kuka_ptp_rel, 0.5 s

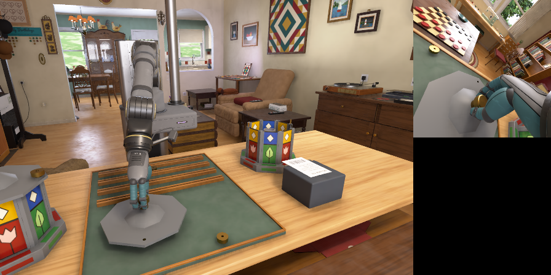R joints 9 64 -7 56 -4 23 16, 685 -144 72, 0 0 -100, 92 -38 0, 17, tips 13 22 104, 18 53 105, 3 50 106. Torso joints 584. Base. Camera 1179 -197 381, -87 37 -32, 40 92 -2

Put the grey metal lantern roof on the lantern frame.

PTP_REL {A1 -0.34, A2 -14.09, A3 7.15, A4 17.38, A5 -1.04, A6 -4.56, A7 -8.46}
GRIP(1.9)
SET_thumb({thumb_x 1.0, thumb_y 2.2, thumb_z -0.9})
SET_index({index_x -0.8, index_y -2.1, index_z 0.1})
SET_middle({middle_x 0.8, middle_y -1.3, middle_z -0.5})
